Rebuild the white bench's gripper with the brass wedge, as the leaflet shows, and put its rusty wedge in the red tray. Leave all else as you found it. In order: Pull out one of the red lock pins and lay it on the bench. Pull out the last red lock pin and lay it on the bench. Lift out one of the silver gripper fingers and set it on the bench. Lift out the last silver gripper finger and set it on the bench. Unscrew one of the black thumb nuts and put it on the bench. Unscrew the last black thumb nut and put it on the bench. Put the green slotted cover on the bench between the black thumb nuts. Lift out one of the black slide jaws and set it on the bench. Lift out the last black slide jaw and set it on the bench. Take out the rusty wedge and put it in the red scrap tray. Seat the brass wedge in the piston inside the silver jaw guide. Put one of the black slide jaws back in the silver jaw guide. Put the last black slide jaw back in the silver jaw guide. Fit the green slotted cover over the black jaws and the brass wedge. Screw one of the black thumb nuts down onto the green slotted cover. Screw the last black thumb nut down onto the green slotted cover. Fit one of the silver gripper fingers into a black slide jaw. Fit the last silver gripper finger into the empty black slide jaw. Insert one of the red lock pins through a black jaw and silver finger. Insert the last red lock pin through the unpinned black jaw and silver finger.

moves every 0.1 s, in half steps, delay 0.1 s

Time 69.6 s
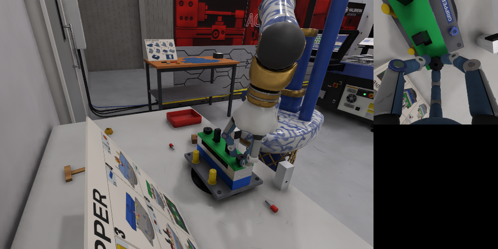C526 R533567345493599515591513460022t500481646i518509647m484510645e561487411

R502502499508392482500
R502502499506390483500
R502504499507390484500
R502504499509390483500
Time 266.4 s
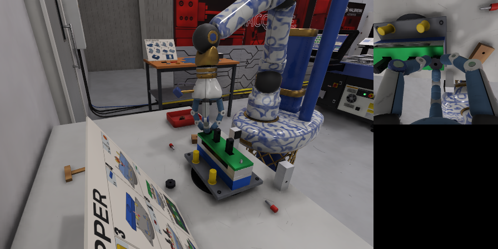C526 R516567383507599485529512595021t500483645i517508645m484511646e574471432

R499502498504566491500t500501500i499499500m501497500
R497502499501516497500t500499500i501498500m498501501
R501502502499460505500t500498500i501499499m497502501
R500504500495416512500t500497500i502500499m497502500
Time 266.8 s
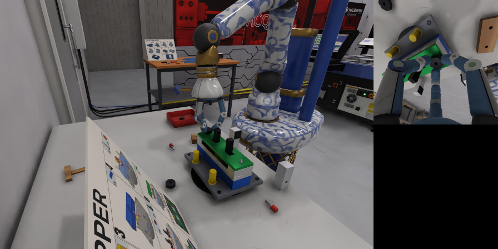C526 R516567383507599485560508580022t500482645i518509646m483509646e575472430

R500502500493396516500m498502500
R500500500493394516500
R500500500493394516500
R500500500493394516500t500499500m499501500
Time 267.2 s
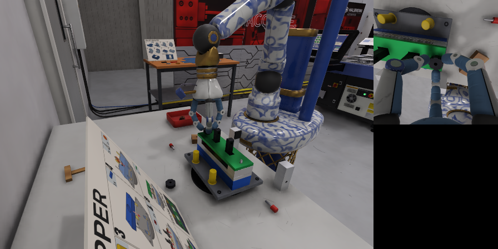C526 R516567383507599485490515598027t500479645i519509645m481511646e573471433

R500500500493394516500i500501501
R500498500493396516500t500498501i501502501
R500500500493396516500m499500500
R500500500495396515500t500498501i501501501
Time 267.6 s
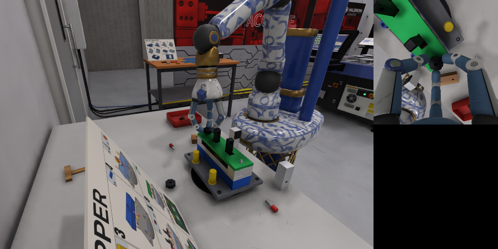C526 R516567383506599485417514554030t500477646i520511646m480512646e571471436

R500500500495394515500
R498500501493394516500
R500500500493394516500i500501500
R500498500493396516500
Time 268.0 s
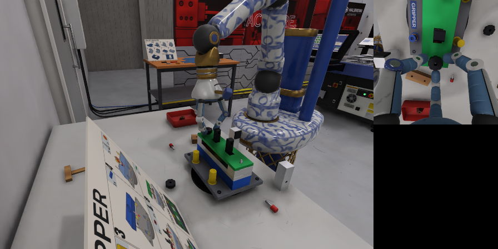C526 R516567383506599485401505490031t500476646i521511647m479512646e569470437

R500498500493396516500
R500500500493394516500
R500500500495394515500
R500500500495394515500e496500500
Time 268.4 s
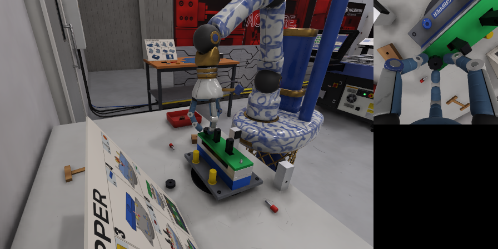C526 R516567383506599485443491418031t500476646i520512646m479512646e567470440

R500500500493394516500
R502500499493394516500
R500500500493394516500
R500500500495396515500
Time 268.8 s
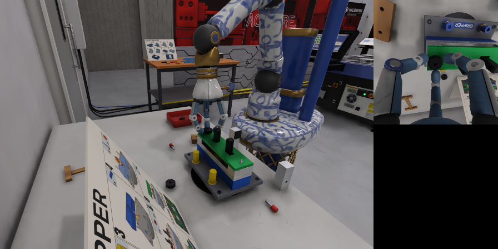C526 R516567382507599485508484402031t500476646i520512646m479512646e567470440

R500500500495396515500
R500500500493396516500
R499500503493394516500
R501500502495402515500
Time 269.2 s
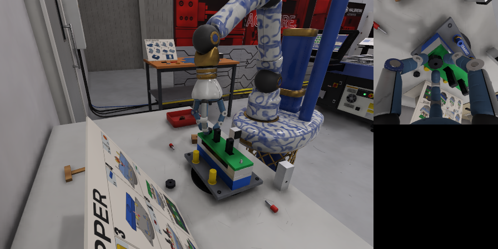C526 R516567383507599485582486444031t500476646i520512646m479512646e565470442

R501500497504444511500
R501500497515490510500
R502500496521512509500
R502500496520516507500
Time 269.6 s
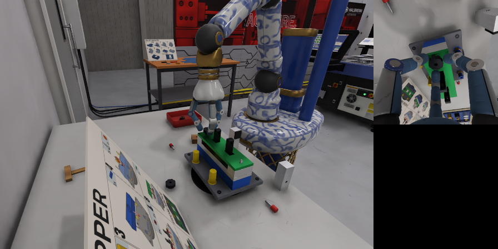C526 R516567383503600493593494463031t500476646i520512646m479512646e565470441

R501500497512510505500
hold
R500500500501502502500
hold
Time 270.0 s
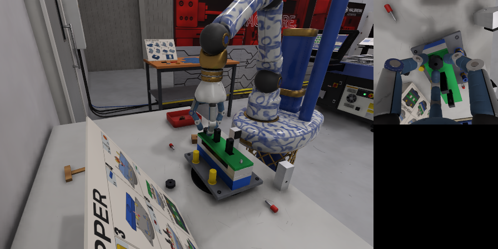C526 R516567382500600500590500457031t500476646i520512646m479512646e565471438

hold
Rt500503500i498499500m502499500
Rt500505500i497498500m504498500
Ri496497500
Rt500505500i496497500m504498500
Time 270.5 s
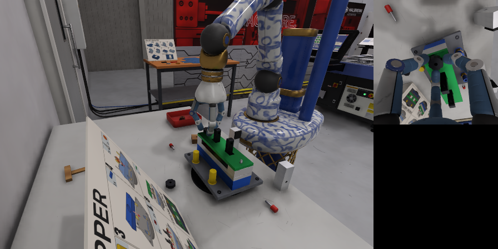C526 R516567382499600500590501457028t500479647i519511646m481511646e565471438

Rt500499500i501500500m504498500
Rt500504498i495497498m505497498
Rt500512494i486492492m513492492
Rt500515493i482490490m516491490
R501498502500506500500
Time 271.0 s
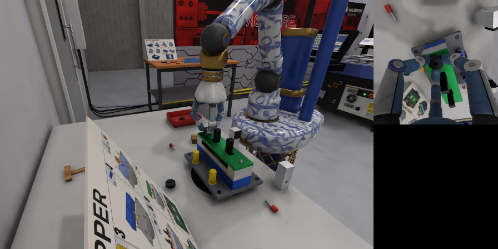C526 R516567382499600500590501457022t500481646i517510646m484509646e565471438

R501498502500544500500i484490491m515492492
R501498502500580500500
R501498502500564500500t500515493i481490489m516489490
Rt500517492i478490488m518487489
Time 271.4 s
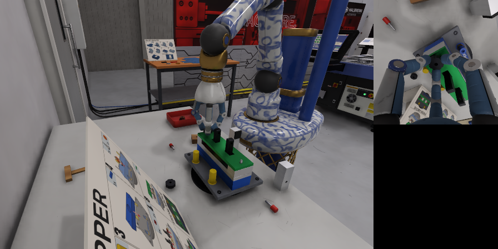C526 R516568382499600500570501428021t500482646i518508646m486510646e566471437

Rt500519491i475489486m519486487
hold
R503498501500508500500i475489485m518485487
R503498501500538500500
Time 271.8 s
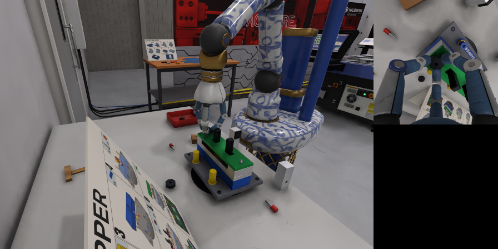C526 R516568382499600500566501425020t500482646i518508646m486510645e565471437

R503498501499570498500
R503498501499586498500
R503498501500590500500i474491485
R504498500500590500500e515500489
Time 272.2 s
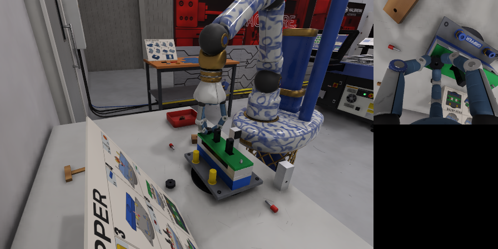C526 R516568382500600500531500405020t500482646i518508646m487510645e566471436

R504498500500584500500t500514493i480492490m513489492
R502498499498554501500t500505498i493500498m504494498
R500498500500522500500t500499500i501504501m499497500
Rt500498500i502505501m498497500
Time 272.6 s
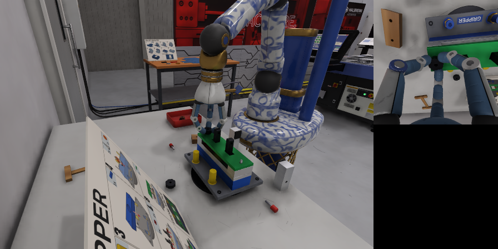C526 R516568383500600500478500402021t500482646i519502645m488514645e568471435

Rt500498500i502505501m498497500
Rt500498499i502504500m497498499
Rt500495500i503504500m494499500
Ri502504500m493499500
